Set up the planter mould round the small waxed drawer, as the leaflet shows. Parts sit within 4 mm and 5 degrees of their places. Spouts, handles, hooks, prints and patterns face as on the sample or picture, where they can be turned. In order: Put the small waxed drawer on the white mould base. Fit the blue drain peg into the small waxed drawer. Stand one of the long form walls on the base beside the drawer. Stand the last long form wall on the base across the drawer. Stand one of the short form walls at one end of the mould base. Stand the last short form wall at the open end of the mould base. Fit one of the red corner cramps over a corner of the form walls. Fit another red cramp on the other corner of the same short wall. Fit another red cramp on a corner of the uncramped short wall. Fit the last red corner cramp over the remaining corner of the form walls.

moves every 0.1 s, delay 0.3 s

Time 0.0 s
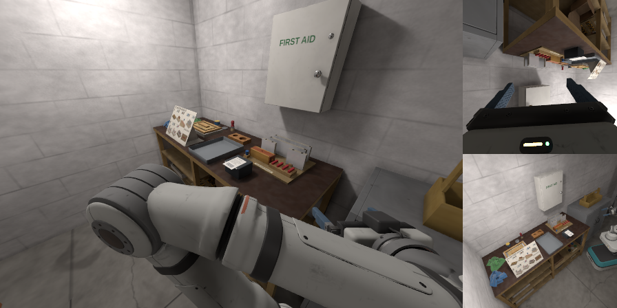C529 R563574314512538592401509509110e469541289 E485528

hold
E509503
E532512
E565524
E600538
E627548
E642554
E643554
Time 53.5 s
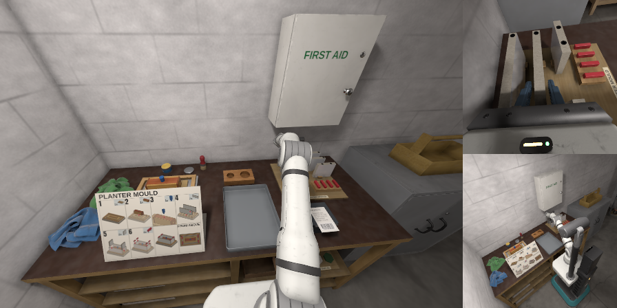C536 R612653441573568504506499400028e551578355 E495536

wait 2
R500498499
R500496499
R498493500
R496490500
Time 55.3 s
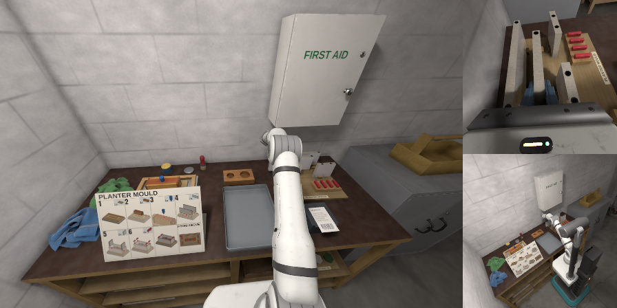C536 R589649440573568504506499400019e539569353 E495536

R461483488500485503500
R459484487499483503500
R458486486499481503500
R458486486499481503500
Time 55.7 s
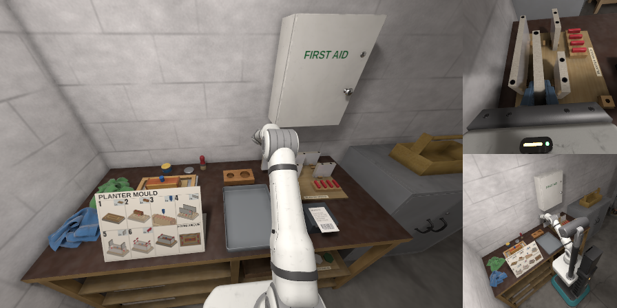C536 R575643437571570513518500402019e532558345 E495536

R458485486499481503500
R458486487498481503500
R458487490498481502500
R459488492498481502500
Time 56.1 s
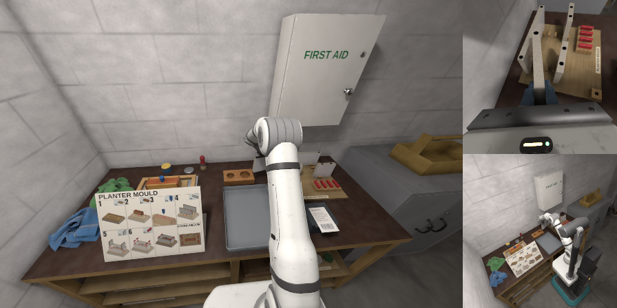C536 R558637431562573530543500410019e527545333 E495536

R459490494499481501500
R460491495499481501500
R460491496499480501500
R460490496499480501500
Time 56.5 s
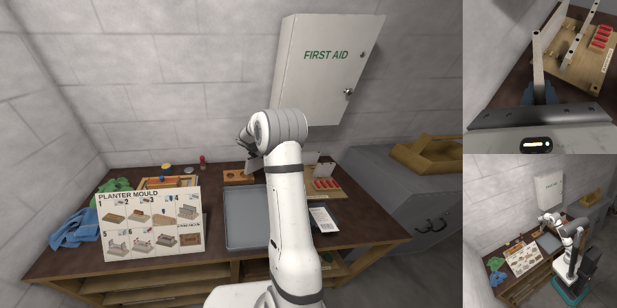C536 R539632427548576544569499427019e523538324 E495536

R460490495499481501500
R460490495499481501500
R460490495499481500500
R460491495499480500500
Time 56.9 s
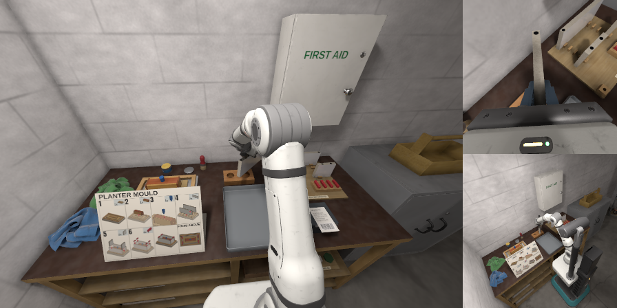C536 R525629426535577554584499446019e521534317 E495536

R459491495500480500500
R460491495500480500500
R460491495500481500500
R460491495500481500500
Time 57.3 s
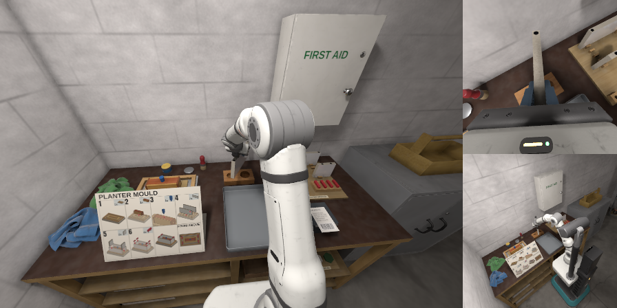C536 R509626424519578560596499471019e519531313 E495536

R459492495500481500500
R460492495500480500500
R460492495500480500500
R460492495500480500500
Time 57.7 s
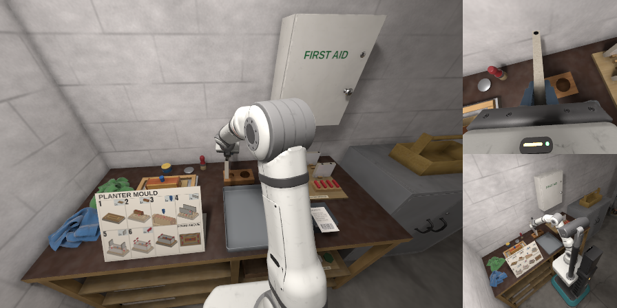C536 R492623422502578562600499498019e517530310 E495536

R460492494500480500500
R460492494501480501500
R461494494501480501500
R461497494501480500500
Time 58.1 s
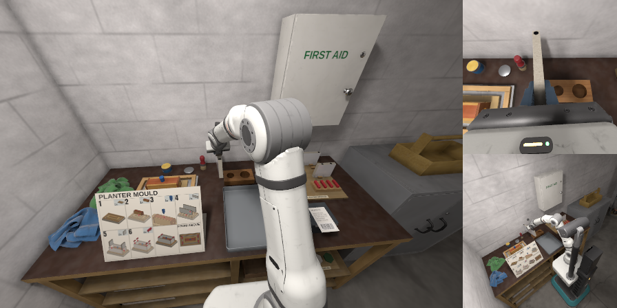C536 R476621420485579560597499526019e515530309 E495536

R463501495501480500500
R465506496501480501500
R466510496501480502500
R467512496502481502500
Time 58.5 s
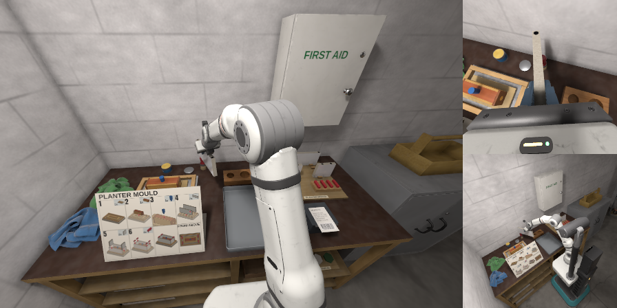C536 R458619418467578553584499554019e512532311 E495536

R467512496502481501500
R468512496502480501500
R468513496501480502500
R468514495501480502500
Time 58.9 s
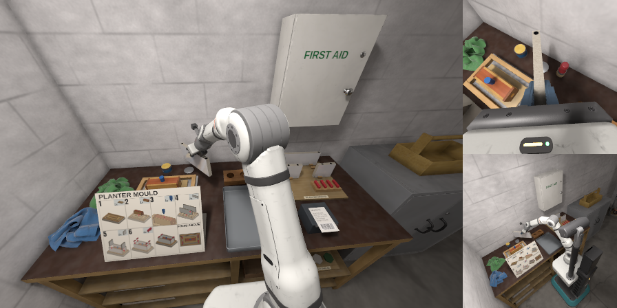C536 R446623416453576545569500573019e508536317 E495536

R468514495501480502500
R468514495501480501500
R469514495501481502500
R469514495501481502500
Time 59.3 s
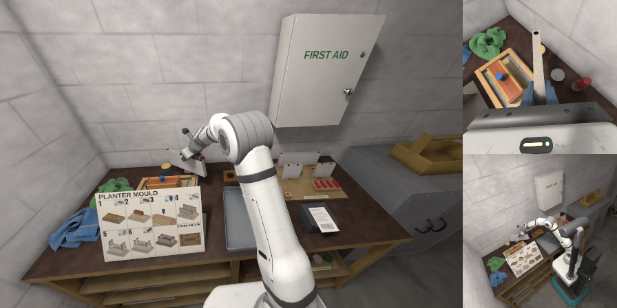C536 R432629415441575531546499589019e503543324 E495536

R470514495500481502500
R470515495500481501500
R472514495500482501500
R475511495501484502500
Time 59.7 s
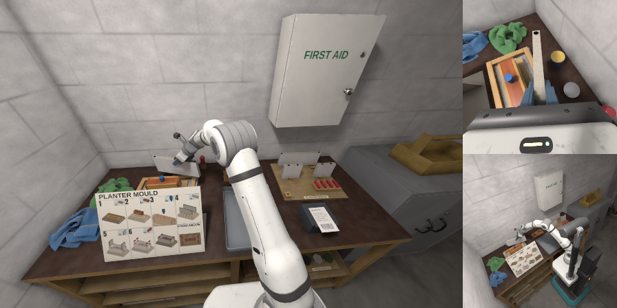C536 R419635413433573514520499598019e497553332 E495536

R483507497501489502500
R490504497500493501500
R495501498
R498500499500499501500
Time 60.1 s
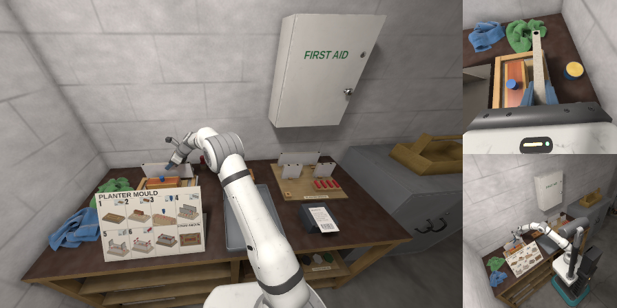C536 R408641411431572497494499600019e491564338 E495536

hold
hold
hold
hold
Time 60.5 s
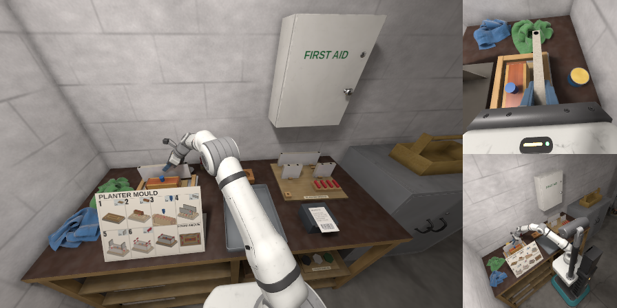C536 R406642411430572494491499600019e490566339 E495536

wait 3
R500497499
hold
hold
R501499500
hold
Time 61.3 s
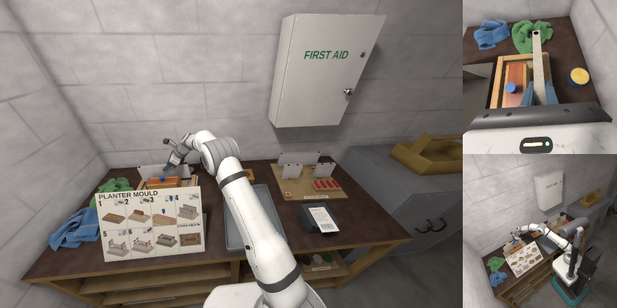C536 R406642411430572494491499600019e490566339 E495536

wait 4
R500499500
R500501500
R501503500
R501504499
R501504499
R500504499
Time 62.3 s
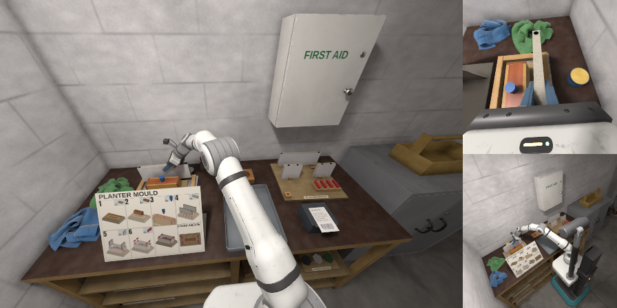C536 R407643411430572494491499600019e490566340 E495536

R500504500500499500500
R500504500
R499503500
R498501499
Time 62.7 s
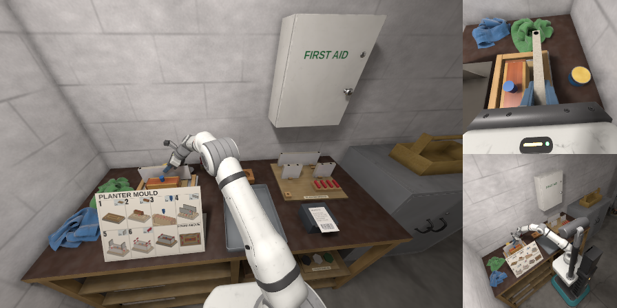C536 R406645411430572494491499600019e490567340 E495536

R498500499500500501500
R500501499500500502500
R501503500500500503500
R502504500499500503500
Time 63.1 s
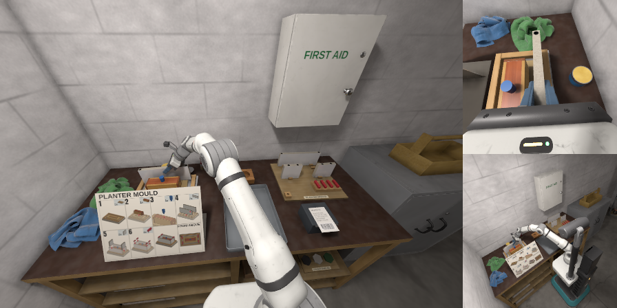C536 R406646411430572494491499600019e489568340 E495536

R502504500499500503500
R502503500
R502502499
hold
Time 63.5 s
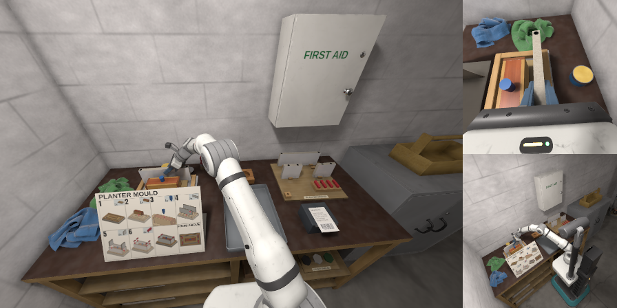C536 R407648411428569493491500600019e490569341 E495536

hold
hold
R500500500500500500513
hold
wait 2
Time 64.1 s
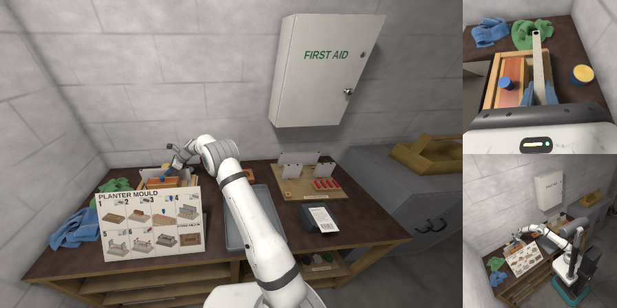C536 R407649411427568494491499600019e490569342 E495536

hold
hold
hold
hold
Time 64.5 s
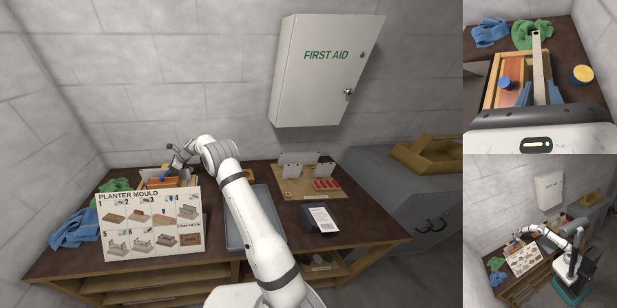C536 R407649411427568494491499600032e490569342 E495536

hold
R501494499
R501487499
R501475500
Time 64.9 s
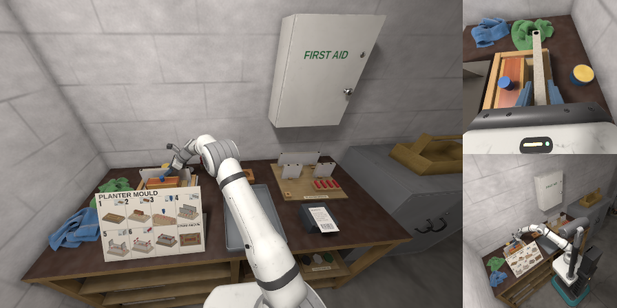C536 R407649411427568494491499600032e490569342 E495536

R503468501500502500503
R509465504500505500500
R516467506500509500500
R525472509500514500500
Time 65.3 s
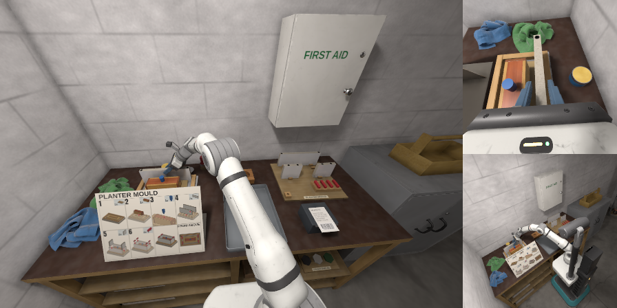C536 R407642411427568494491499600032e492565340 E495536

R531477511500517500500
R534480512500519500500
R535481513500520500500
R536481513500520500500
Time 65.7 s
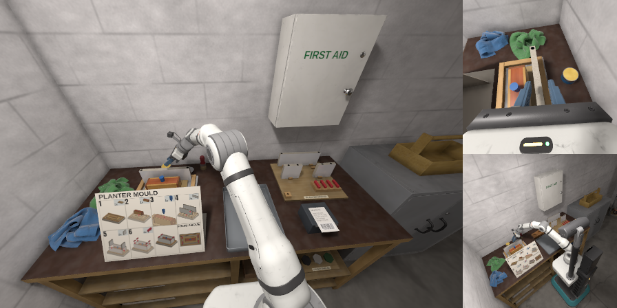C536 R415630414427568505506499600035e498554334 E495536

R536481513500520500500
R537481513500520500500
R536482512500520500500
R537481512500519499500
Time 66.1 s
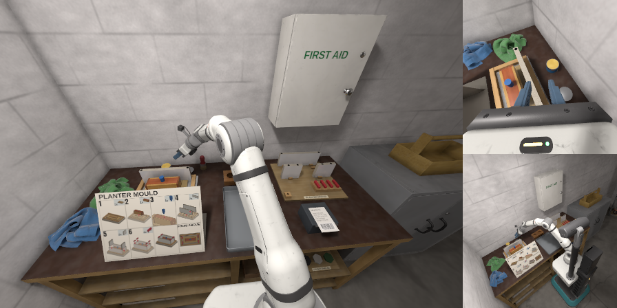C536 R429622419431568525533499594035e506544327 E495536

R537481512500519499500
R537481513500520500500
R537482512500520500500
R538481512500520500500
